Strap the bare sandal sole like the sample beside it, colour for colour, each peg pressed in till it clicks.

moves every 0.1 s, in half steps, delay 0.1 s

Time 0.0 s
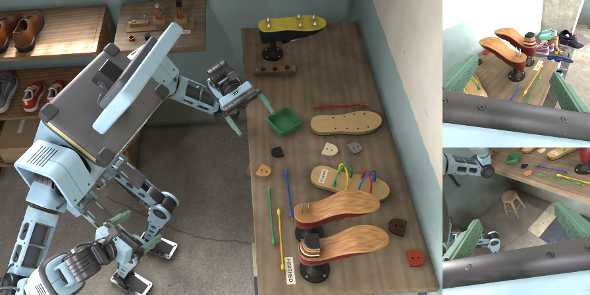C549 R421804439556538574578508437110e329831403 L503788516551523417415530457110e478847593

hold
R500496500 L500496500e501492508
R500486500e498484500 L500484500e505476522
R498472500e498470500 L498470500e506458529
R498458500e498458498 L498458502e504446530
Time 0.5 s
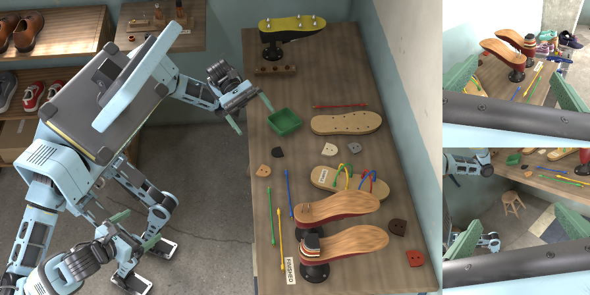C549 R421802439556538574578508437110e329829403 L503785516551523417415530457110e479844595

R500450500500500498500e499450496 L498450502500500498500e505440524
R500448500e499448496 L498448500e507440519
R500450500e501452496 L500450500e506442515
R500458500e502458500 L500456500e500450512
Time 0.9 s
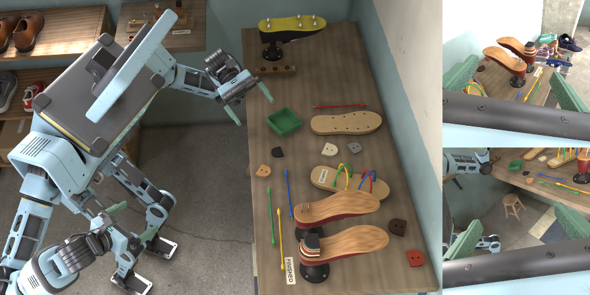C549 R420791439556538574578507438110e329819403 L503774516551522417416531456110e480832600

R500460500e500460502 L500460500e496454513
R500458500e500456500 L500458500e496452513
R500458500e498454500 L500458500e496452513
R500460500e498456502 L500460500e494454513
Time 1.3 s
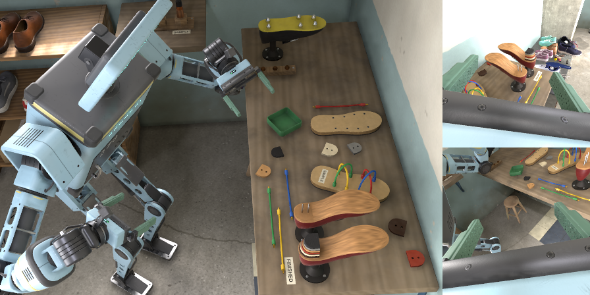C549 R420782440556538574578507438110e329809403 L503764516551522417416531456110e480820602

R500460500e498458502 L500460500e492454515
R500460500e498456502 L500460500e490452515
R500460500e497454504 L500460500e488450518
R500468500e495456507 L500468500e482454520
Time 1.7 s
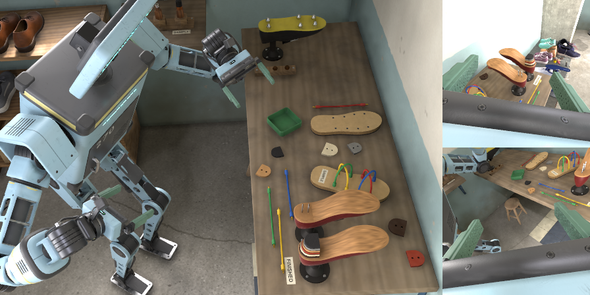C549 R420771440556538574578507438110e328797403 L503754516551522417416531456110e478807606

R502480500e493464509 L502482500e479464523
R502496500500500502500 L504500499500500502500e484484516
L502506498e495496507
Le502500500
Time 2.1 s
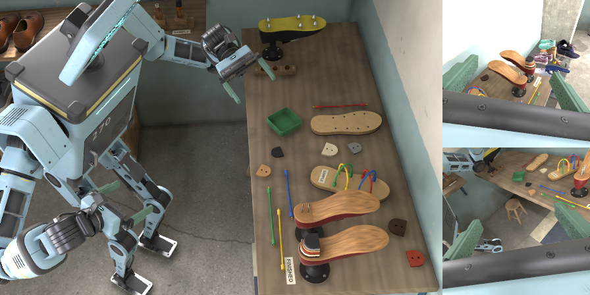C549 R421770439556538574578508438110e327793405 L503753516551523417415530456110e474802610

R500496500
hold
hold
B504502505
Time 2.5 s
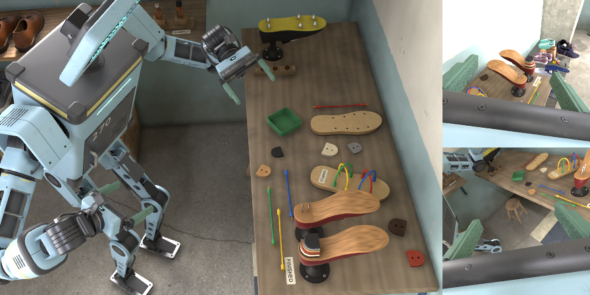C549 R421769439556538574578507438110e327793405 L503753516551522417415530456110e475802610

B513507516
B524514529
B534520542
B543525552
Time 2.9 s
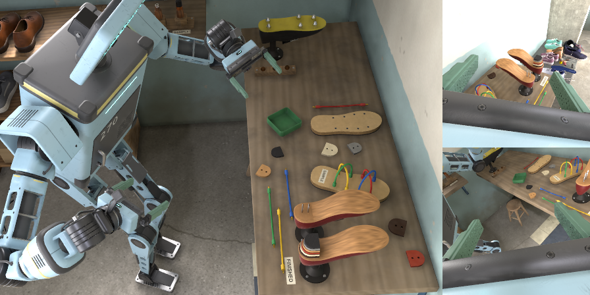C549 R434769443551538577581507442110e339792403 L511752525556522420418531451110e477802614

B549529560
L502500502 B552532566
B554534568
B554534568
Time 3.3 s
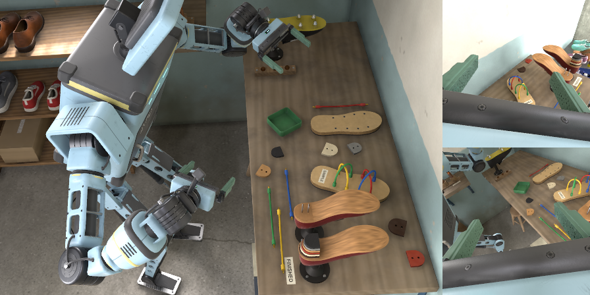C549 R482769463533538586592507461110e402792404 L541752559572522434430530435110e488802641

B552532565
B547529560
R496498499 B541525552
B533519541
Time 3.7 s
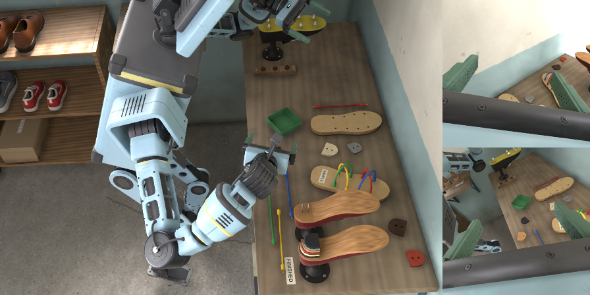C549 R516769485519538590597508477110e441792412 L558753590581523446442530424110e492802660

B523513529
B512507516
hold
hold
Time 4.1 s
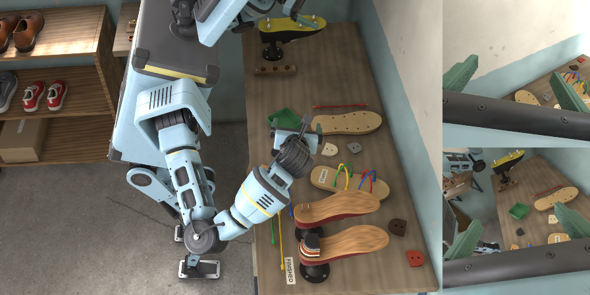C549 R530769498512538592598508484110e465792421 L564753605585522453448530420110e492802672

hold
hold
hold
hold
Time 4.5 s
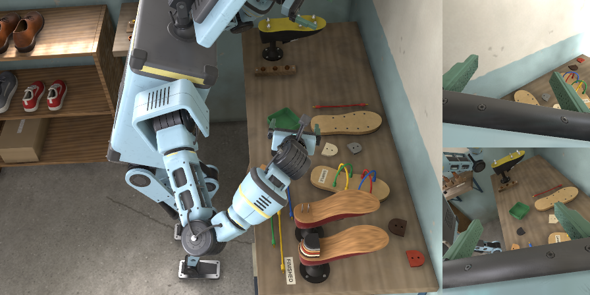C549 R529769497512538592598507484110e465792420 L563753604585522453448530420110e492802671

hold
R509524507485502492460 L508524497518504498460
R522550517468504486460 L520550497538506495460
R531568524457504481460 L528568498550510494460
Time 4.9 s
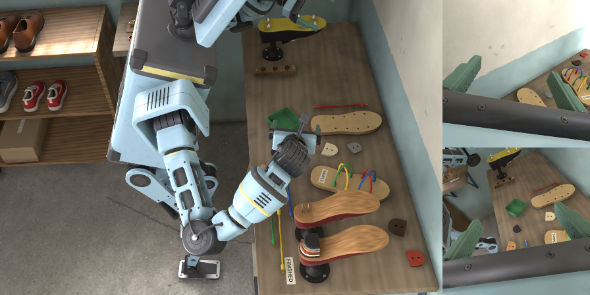C549 R531775499515548586598500482096e466790420 L565758604585527454447542426087e491801673

R535576524453506478460 L532574496556514493460
R537580523449506476460 L532580496560516494460
R537578523447504477466 L532580496560518494474
R537578523447502477500 L532578496560522494500
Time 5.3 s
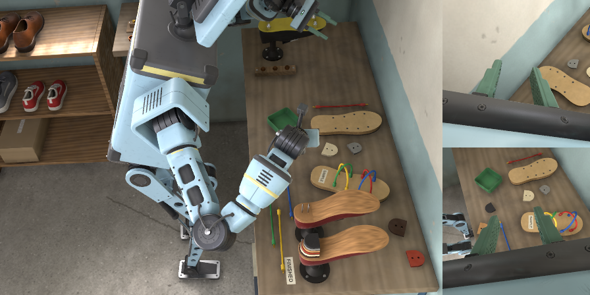C549 R538790503527570566596480483045e472788421 L571772603582541459443568453037e491799676

R537576521447504479500 L530580496558522497500
R537576521447504479500 L530578498558524499500
R535572520449502480500 L530578498556526499500
R530560516456502484500 L530578496554528499500
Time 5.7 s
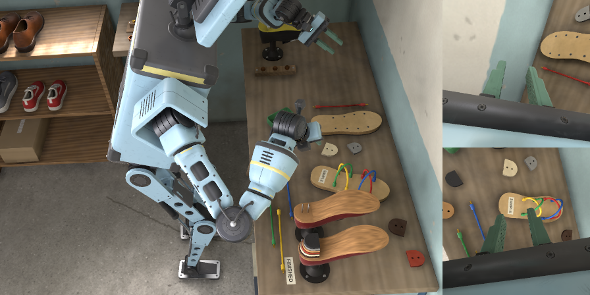C549 R547808509542586531591458495033e488794432 L579792602576557468441580503032e494795675

R524544513466502486500 L530578496555530501500
R513524506481502492500 L530576496555532501500
L530576496553534503500
L528576496551534506500
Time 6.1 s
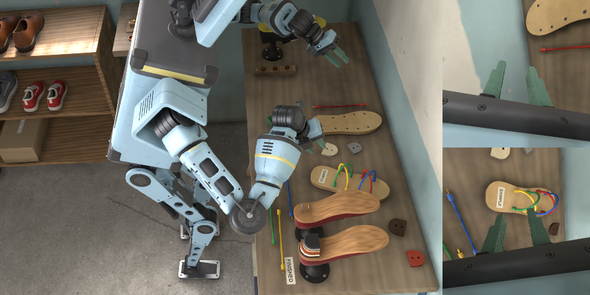C549 R551814510547587516588452502033e493796437 L585807601569568475445572543032e498793672

R500500498500500500500 L528578496549536506500
R500500500 L530578496549538506500
L530576498547540508500
L528576496548540510500
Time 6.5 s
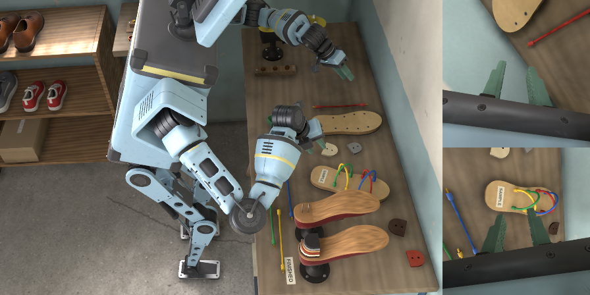C549 R551814510547587516588452502033e494796438 L593826600559580486462542583032e506791664

L528576496546542510500
L528574496544542511500
L526568499540540513500
L520554499530532510500
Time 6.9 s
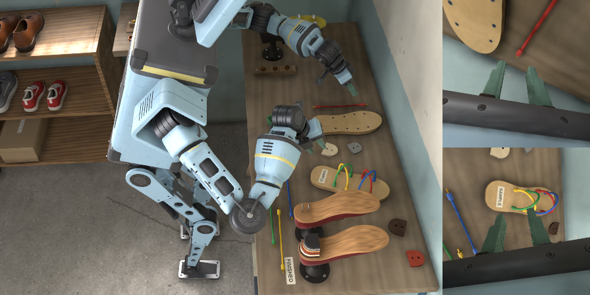C549 R551814510547587516588452502033e494796438 L598840600550587496485513598032e512790655

L514534498519522508500
L506518499
L502504500
L500500500500500500500
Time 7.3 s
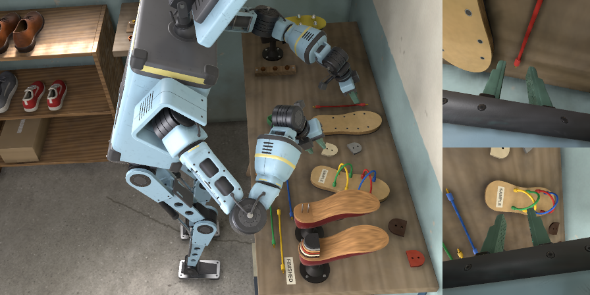C549 R551814510547587516588452502033e494796438 L601847600545589501498500600032e515790648

hold
L504502499
L525514505500502500500
L545528508
L541542507
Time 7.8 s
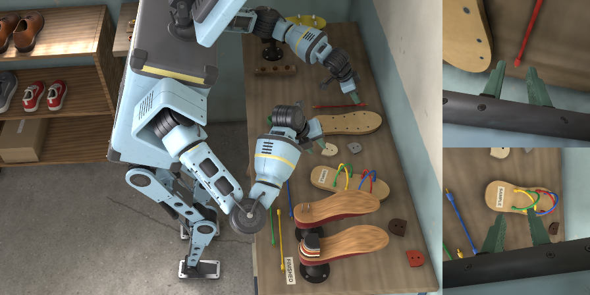C549 R550814510547587516588452502033e493796438 L605849600545589500499500600032e517790643

L527550503502502498500
L510542503
L502524502
L500510502
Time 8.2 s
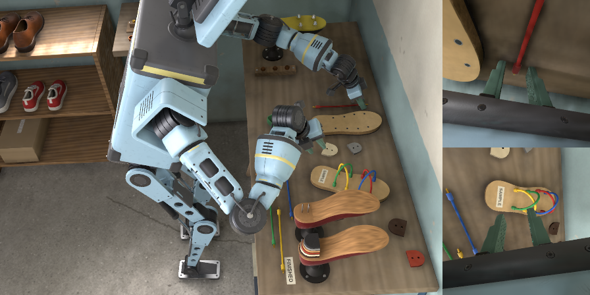C549 R551814510547587516588452502033e494796438 L610857601546589500500500600032e517792637

hold
hold
hold
L498506500500498502500
L498502498500498502468
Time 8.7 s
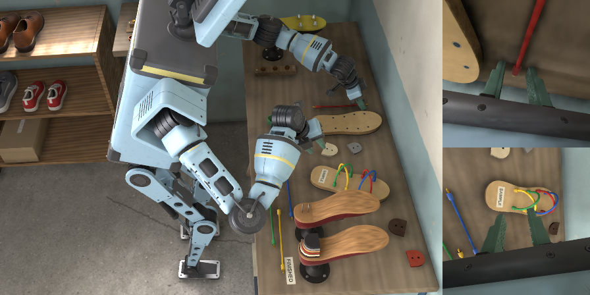C549 R550814510547587516588452502033e493796438 L610857601546589500501500600032e517792637

hold
hold
hold
hold
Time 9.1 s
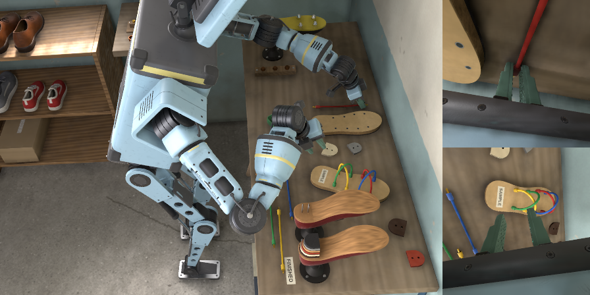C549 R551814510547587516588452502033e493796438 L610857600546589500500500600011e517792636

hold
L496486501498496500500
L494468501496492501500
L492438499492488503500
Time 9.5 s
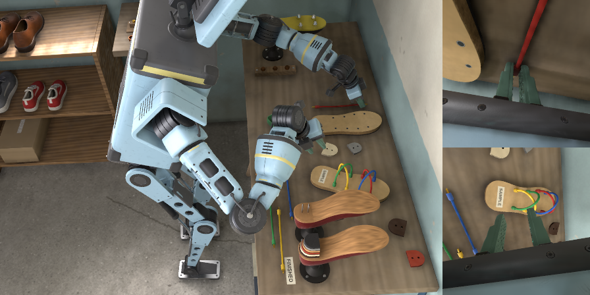C549 R551814510547587516588452502033e494796438 L609854601546589501497501600010e517791639

L485418496489482505500
L483408496483468510500
L479414497477454513500e505476511
L483434494476448515500
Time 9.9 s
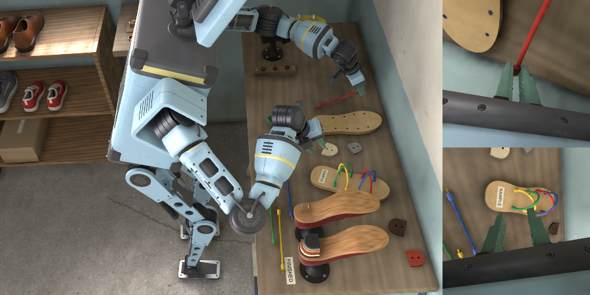C549 R551814510547587516588452502033e493796438 L605835600540592499473513596010e518785644

R504502503500500500508 L487458494476446515500
R527504519 L489470491478444515500
R551506540498502500500 L491476491478442517500
R572508555498504500500 L491484493480442517500
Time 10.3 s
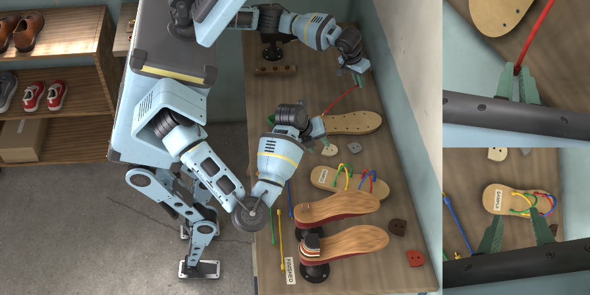C549 R556815514547587515588452501041e498797443 L602828598529596497435522573010e520782641

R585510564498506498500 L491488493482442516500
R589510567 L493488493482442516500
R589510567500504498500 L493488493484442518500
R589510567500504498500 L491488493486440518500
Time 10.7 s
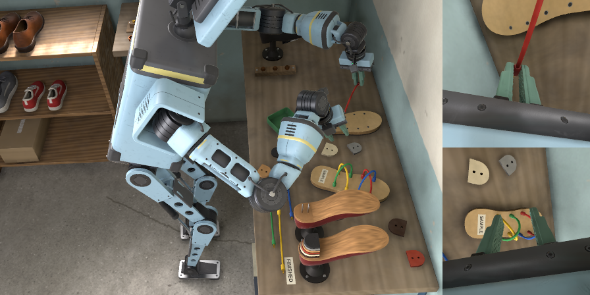C549 R573817527548587513588452499041e508798456 L600825597520598495411520540010e521781638

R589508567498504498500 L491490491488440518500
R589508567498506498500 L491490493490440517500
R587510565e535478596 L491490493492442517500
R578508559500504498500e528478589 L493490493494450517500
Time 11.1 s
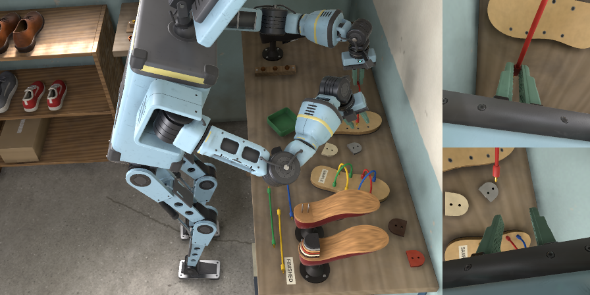C549 R592819541548587510588452496041e518794476 L598823595509599493400509495010e523778632

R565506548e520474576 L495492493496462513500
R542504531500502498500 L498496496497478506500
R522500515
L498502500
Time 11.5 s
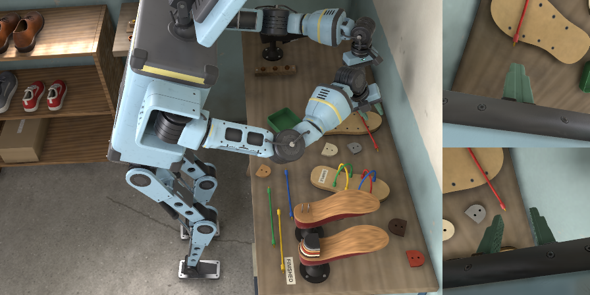C549 R604821551549587509587452495041e523788493 L597822594503600491404500471000e524776628

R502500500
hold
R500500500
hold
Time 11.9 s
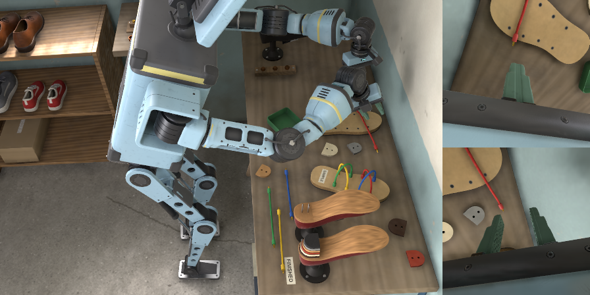C549 R604821551549587509587451495041e523788493 L597822594503600491404500472000e524776628

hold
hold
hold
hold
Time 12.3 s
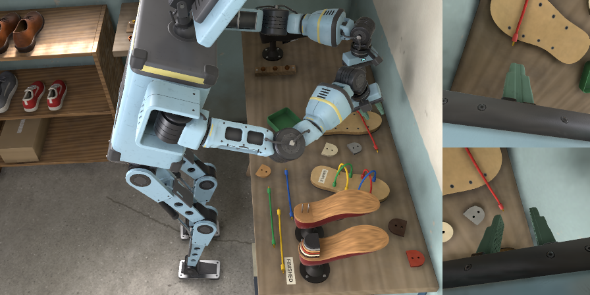C549 R604821551549587509587451495041e523788493 L597822594503600491404500472000e524776628

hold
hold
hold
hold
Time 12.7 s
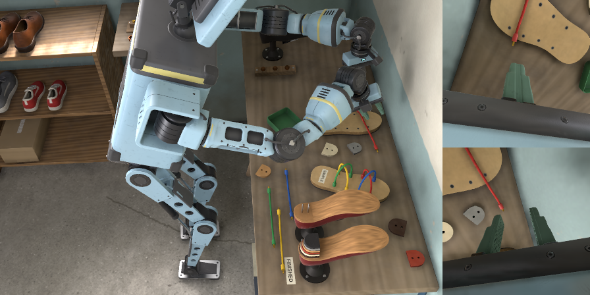C549 R604821551549587509587451495041e523788493 L597822594503600491404500472000e524776628

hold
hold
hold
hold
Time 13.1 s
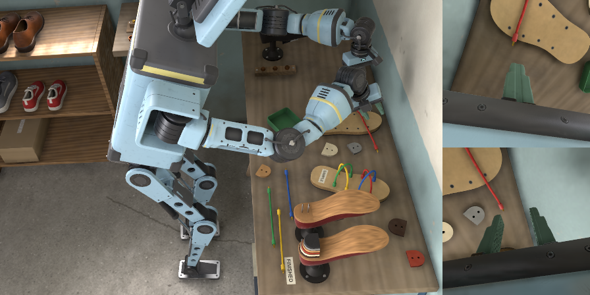C549 R604821551549587509587451495041e523788493 L597822594503600491404500472000e524776628

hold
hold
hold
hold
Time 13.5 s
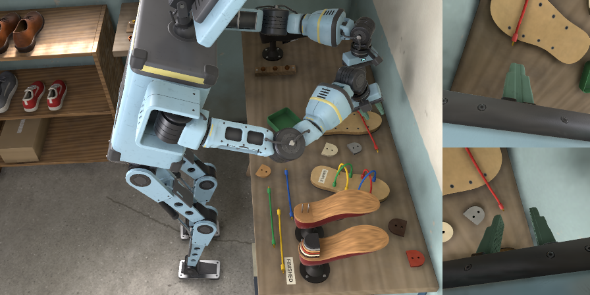C549 R604821551549587509587451495041e523788493 L597822594503600491404500472000e524776628

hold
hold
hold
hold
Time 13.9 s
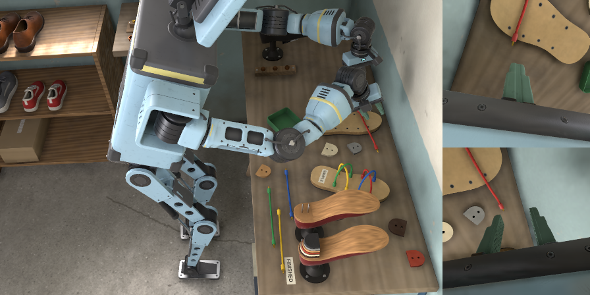C549 R604821551549587509587451495041e523788493 L597822594503600491404500472000e524776628

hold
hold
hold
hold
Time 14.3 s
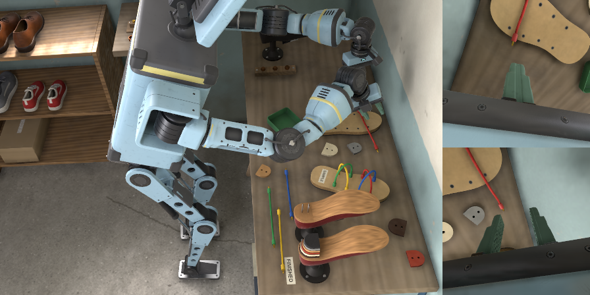C549 R604821551549587509587451495041e523788493 L597822594503600491404500472000e524776628

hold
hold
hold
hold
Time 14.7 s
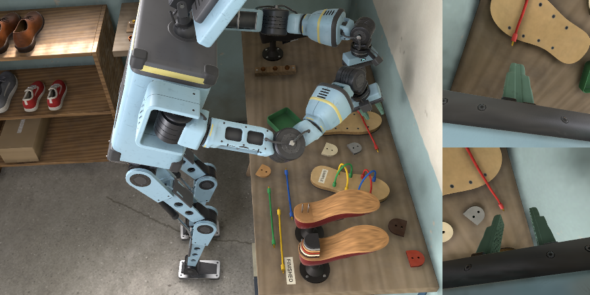C549 R604821551549587509587451495041e523788493 L597822594503600491404500472000e524776628

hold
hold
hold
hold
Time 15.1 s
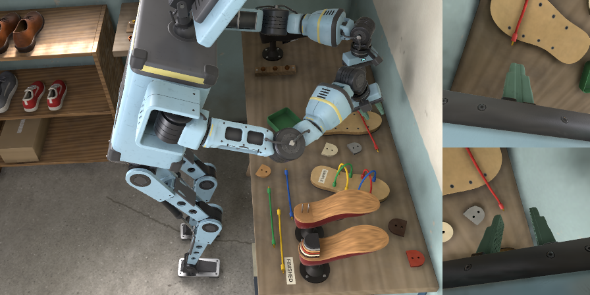C549 R604821551549587509587451495041e523788493 L597822594503600491404500472000e524776628

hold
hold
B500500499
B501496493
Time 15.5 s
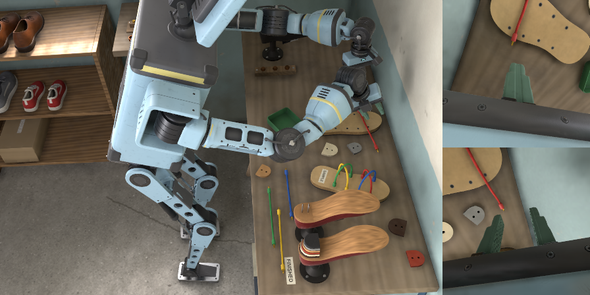C549 R604821551549587509587451495041e523788493 L597822594503600491404500472000e524776628

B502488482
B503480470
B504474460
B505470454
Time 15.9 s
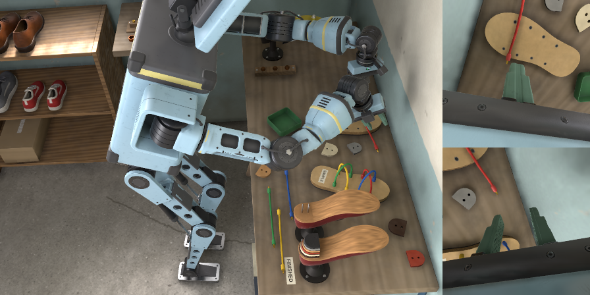C549 R604821534550587506587451489041e520788484 L600822577502600491402500478000e528776619

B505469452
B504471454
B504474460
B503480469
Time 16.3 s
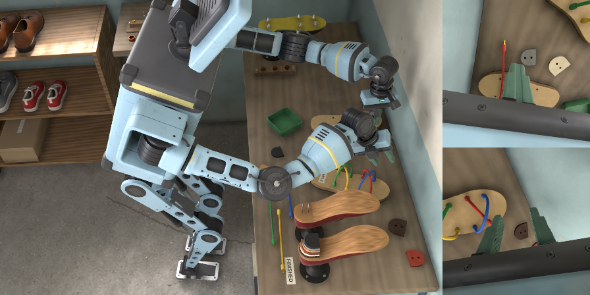C549 R601821496550587499584451477041e511788459 L603822539501600491400500492000e538776591

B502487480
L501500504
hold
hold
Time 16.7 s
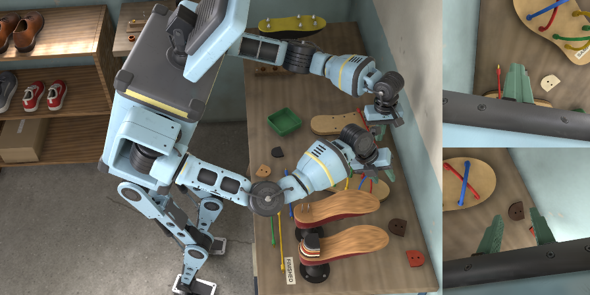C549 R599821483550587497583451473041e506788448 L603822527501600491400500497000e541776578

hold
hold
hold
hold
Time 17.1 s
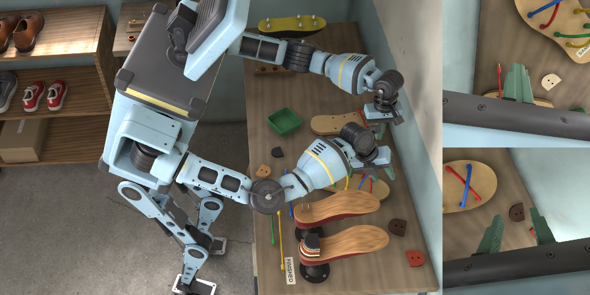C549 R599821483550587496583451473041e506788448 L603822527501600491400500497000e541776579

hold
hold
R498494498500500500492 L501502506502500500532
R487468496 L499510538510496503500
